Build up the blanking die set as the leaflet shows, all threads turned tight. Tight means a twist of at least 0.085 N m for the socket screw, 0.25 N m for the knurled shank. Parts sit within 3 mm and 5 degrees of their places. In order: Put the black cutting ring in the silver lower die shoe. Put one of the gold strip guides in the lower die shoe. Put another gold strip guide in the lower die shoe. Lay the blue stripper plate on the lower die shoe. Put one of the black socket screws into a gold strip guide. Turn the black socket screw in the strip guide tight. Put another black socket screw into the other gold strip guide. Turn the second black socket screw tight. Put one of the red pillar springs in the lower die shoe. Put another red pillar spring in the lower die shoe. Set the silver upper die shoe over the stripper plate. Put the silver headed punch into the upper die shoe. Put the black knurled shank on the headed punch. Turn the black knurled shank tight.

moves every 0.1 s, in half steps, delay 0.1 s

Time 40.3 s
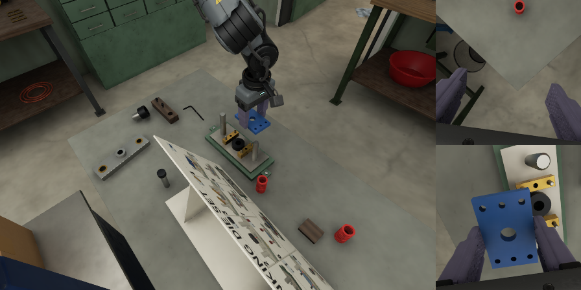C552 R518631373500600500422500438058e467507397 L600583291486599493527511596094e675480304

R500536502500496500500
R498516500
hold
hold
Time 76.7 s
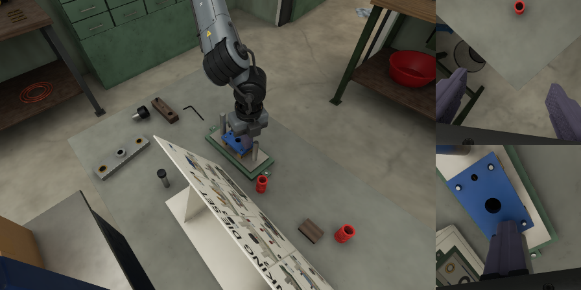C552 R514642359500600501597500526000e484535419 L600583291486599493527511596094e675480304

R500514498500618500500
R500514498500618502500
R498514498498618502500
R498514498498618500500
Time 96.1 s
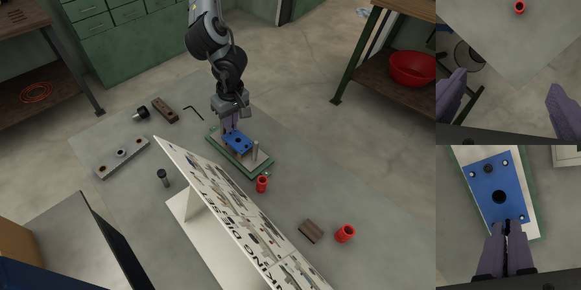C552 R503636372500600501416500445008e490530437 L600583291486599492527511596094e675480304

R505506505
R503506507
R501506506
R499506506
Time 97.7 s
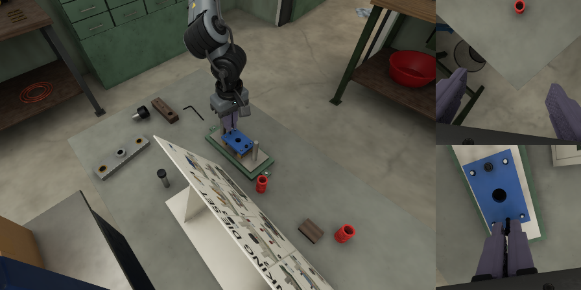C552 R502636372500600500416500445008e489529438 L600582291486599492527511596094e675480304

R496508501
R498508502
hold
hold
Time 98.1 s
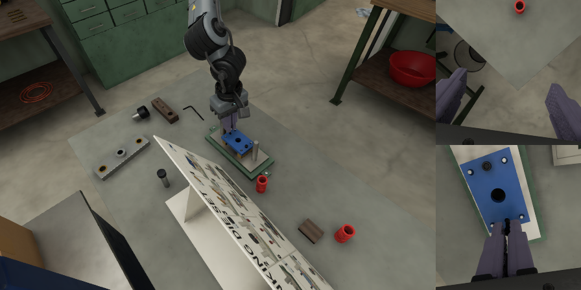C552 R502637372500600500416500445008e489530437 L600582291486599492527511596094e675480304

hold
R500504500500492500500
R502510500500484502500
R502514498500482502500e501504494
R502514498500482500500
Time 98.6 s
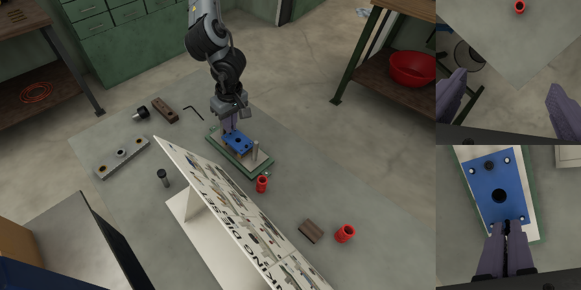C552 R502638372500600500420500440008e489529437 L600582291486599492527511596094e675480304

R502514498500482498500
R500514500500484500500e487496483
R500510500500490500500
hold
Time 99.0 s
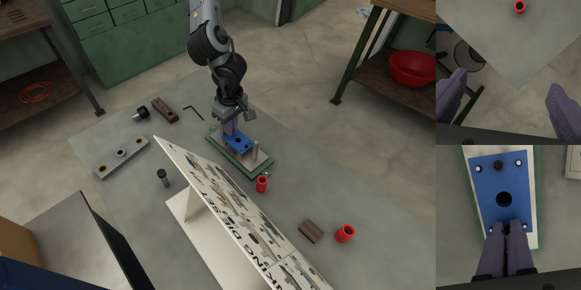C552 R503642372500600500428500430007e488530434 L600583291486599492527511596094e675480304

hold
R500502498500548500500
R502502498500596500500e551538533
R500502498498614502500
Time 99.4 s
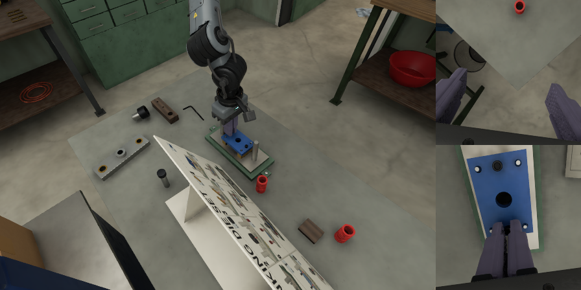C552 R503642372500600500420500440007e489530435 L600583291486599492527511596094e675480304

R500502498498616500500e571546535
R500502498500616500500
R500502498500616500500e582548520
R498502498498616500500
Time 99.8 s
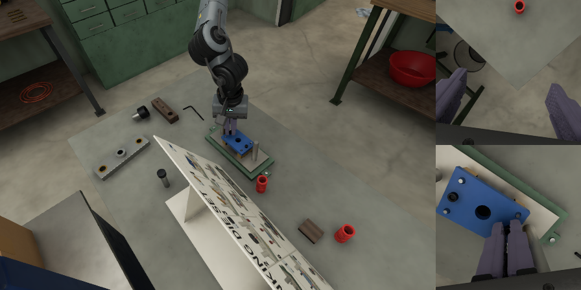C552 R503642372500600500402500521007e503540442 L600583291486599493527511596094e675480304

R498502498498616502500e590546509
R498502500500616502500
R498502500500616500500e595542490
R496502499500616500500
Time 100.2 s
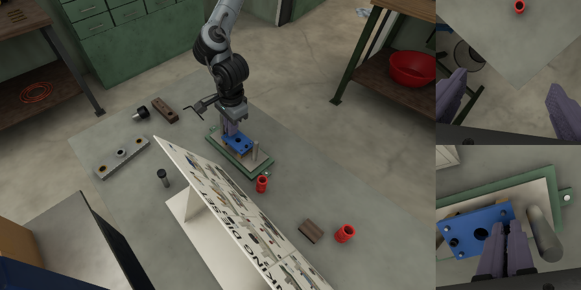C552 R503642372500600500452500588007e522550443 L600583291486599492527511596094e675480304

R496502499500616500500e598538474
R496502501500614502500
R496502501500616502500e598528462
R496502501500616500500
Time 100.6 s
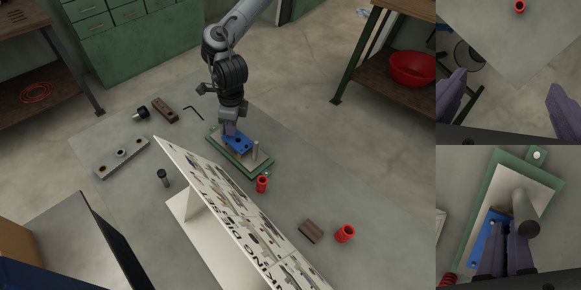C552 R503642372500600500536500593007e543558438 L600583291486599492527511596094e675480304

R498502502500616500500
R497502504500616500500
R497502504500616500500e553502473
R499502504500616500500e522500492
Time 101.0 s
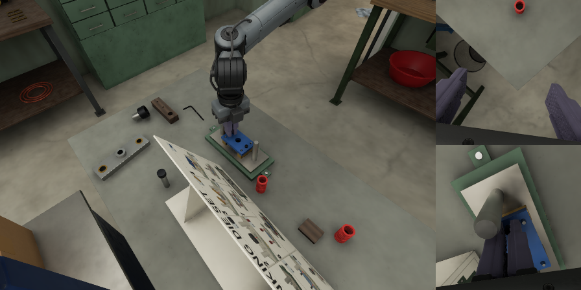C552 R503642372500600500594500534007e561562428 L600582291486599492527511596094e675480304

R499502504500616500500e504500501
R499502504500616500500e504500501
R501502504500616500500e502498502
R501502504500616500500e499498504
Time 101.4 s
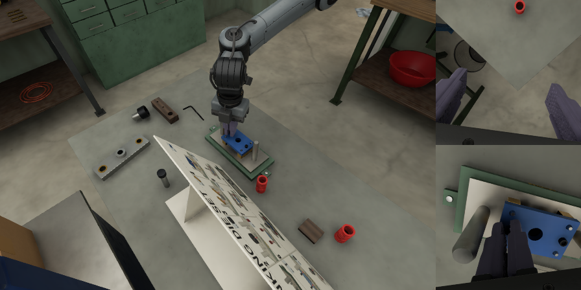C552 R503642372500600500587500450007e564562426 L600582291486599492527511596094e675480304

R501502504500614500500e497500504
R502502502500614500500e497500504
R502502502500606500510e502500500
R502502502500566500505
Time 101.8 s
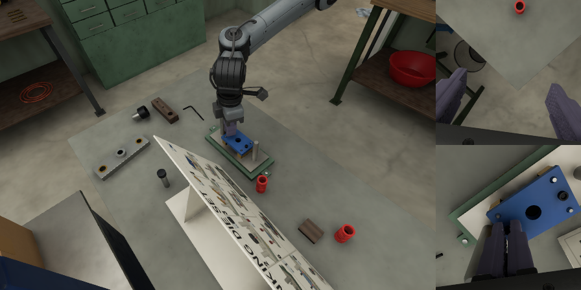C552 R502642372500600500517500401007e564562427 L600583291486599492527511596094e675480304

hold
hold
R498500500500500500500
hold
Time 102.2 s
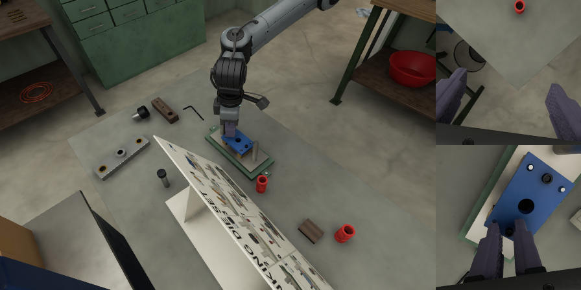C552 R503642372500600500488500401017e565562426 L600583291486599492527511596094e675480304

hold
hold
Re493498507
Re486498512
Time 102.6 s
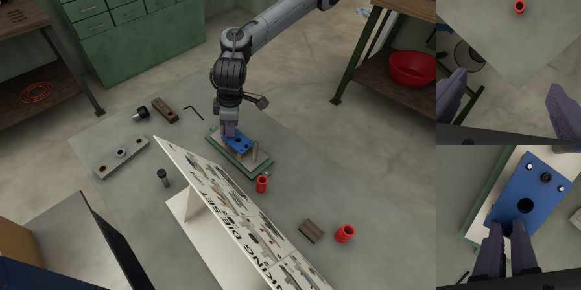C552 R503642372500600500488500401012e565562426 L600582291486599492527511596094e675480304

Re482498513
Re482500513
R500494502
R502490502500494500500
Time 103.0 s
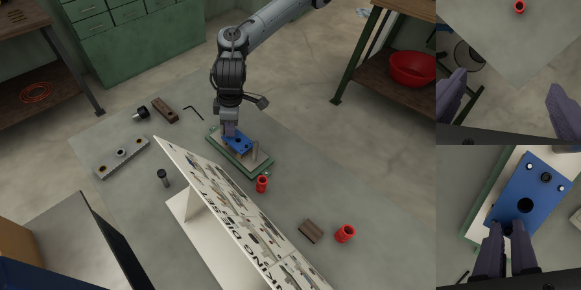C552 R503642372500600500488500401012e561562428 L600582291486599492527511596094e675480304

R502492498500456500500
R498498500500412500500e438496532
R496500501500390500500
R500500502500386500500
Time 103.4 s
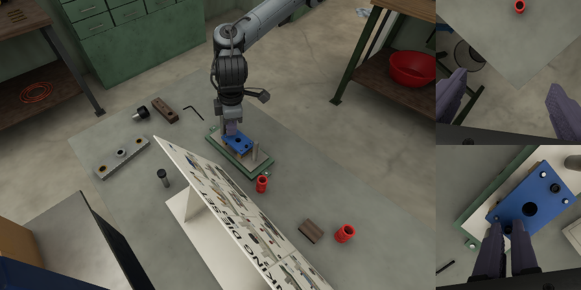C552 R503641372499600500522500402012e556561432 L600583291486599492527511596094e675480304

R502500498500386498500
R500500500500386498487
R498500500500386500500
R502500500500386500500
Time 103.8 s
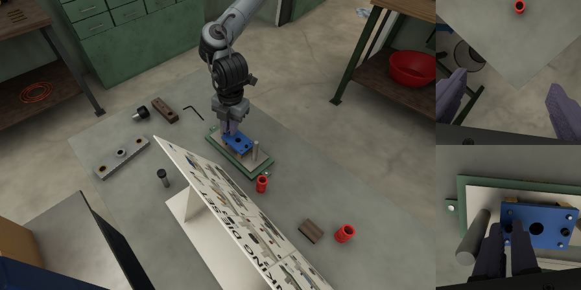C552 R503640372500600500589500454012e535556441 L600582291486599492527511596094e675480304

R498500500500386500500
R498500500500386500500
R500500500500386500500
R500500500500386500500
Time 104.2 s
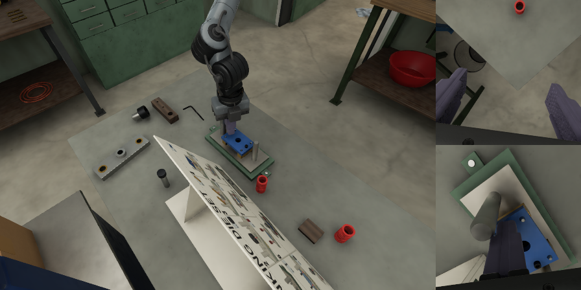C552 R503641372499600500592501539000e514546444 L600583291486599492527511596094e675480304

R500498498500388500500e426456481
R500498500500386500500
R500500500500386498500
R500500500500386500500e439458465
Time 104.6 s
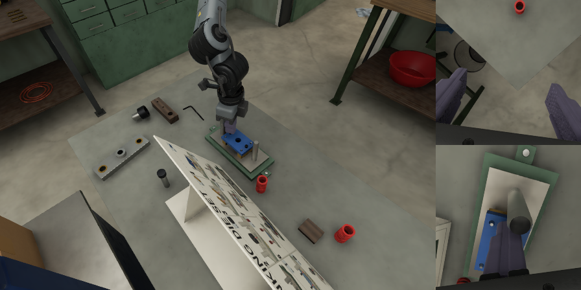C552 R503641372499600500530500595000e497536440 L600582291486599492527511596094e675480304

R500500498500386500500
R502500500500386500500
R498498500500386500500e457464458
R500500500500392500500
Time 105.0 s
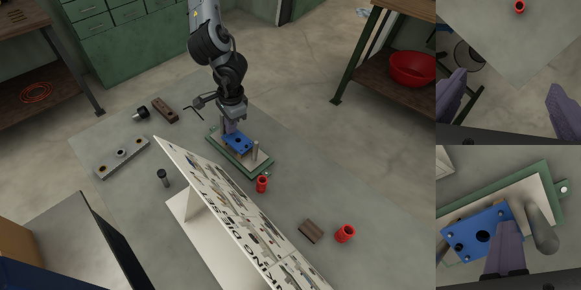C552 R503641372500600500446500584000e484526431 L600583291486599492527511596094e675480304

R500508500500430500500
R500514500500480500500
R500514500500540500500
R502514500500592500500e540540537
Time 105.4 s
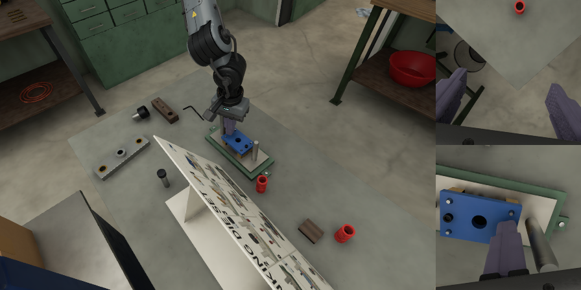C552 R503641372500600500411500546000e479522426 L600582291486599492527511596094e675480304

R500516500500616500500e553548548
R500516500500620500500e559550547
R500516500500620500500e566552544
R500516500498622500500e572554539
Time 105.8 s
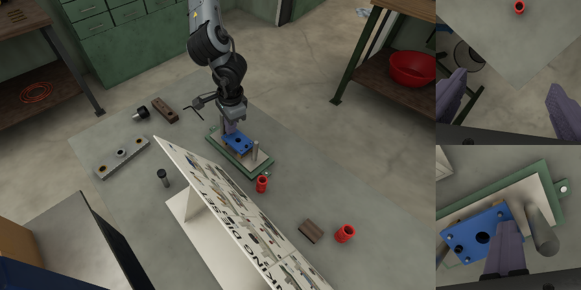C552 R503641372500600500467500594000e488530434 L600583291486599493527511596094e675480304

R500516498500622502500e577554534
R498516500500622502500e583554526
R498516500500622500500e588552521
R498516500498620500500e591550514
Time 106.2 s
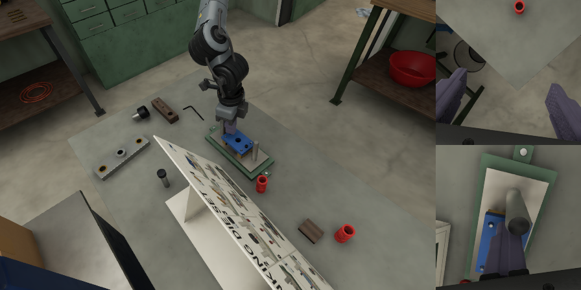C552 R503641372500600500553500585000e504540442 L600583291486599493527511596094e675480304

R498516500500620502500e594550506
R498516500500622500500
R498516502500622500500
R498516502500622500500
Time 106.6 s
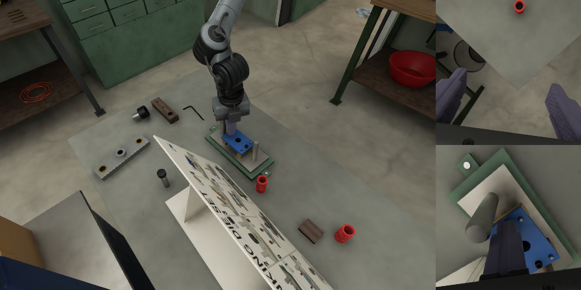C552 R503641372500600500599500512000e524551443 L600583291486599492527511596094e675480304

R498516502500620502500
R498516502500622502500
R498516502500622500500
R498516502498622500500
